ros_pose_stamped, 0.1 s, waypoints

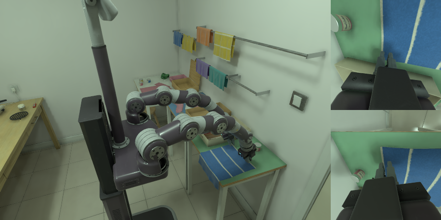R 658 -78 44, 31 6 -95, -93 -17 -32, 11. L 652 93 39, 30 -5 -95, -94 15 -30, 11. Base. Camera -22 -773 927, 22 84 -50, 96 -29 -6
right_pose: {position: {x: 0.6578, y: -0.0776, z: 0.0441}, orientation: {x: -0.757, y: 0.633, z: -0.102, w: 0.125}}
right_gripper: {position: 0.0109}
left_pose: {position: {x: 0.6525, y: 0.0925, z: 0.0392}, orientation: {x: -0.643, y: 0.751, z: -0.117, w: 0.099}}
left_gripper: {position: 0.0110}
base: {forward: 0.0000, left: 0.0000, turn_left: 0.000}

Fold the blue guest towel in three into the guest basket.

right_pose: {position: {x: 0.6600, y: -0.0763, z: 0.0462}, orientation: {x: -0.756, y: 0.634, z: -0.103, w: 0.126}}
right_gripper: {position: 0.0230}
left_pose: {position: {x: 0.6548, y: 0.0933, z: 0.0412}, orientation: {x: -0.642, y: 0.751, z: -0.118, w: 0.100}}
left_gripper: {position: 0.0227}
base: {forward: 0.0000, left: -0.0008, turn_left: 0.000}
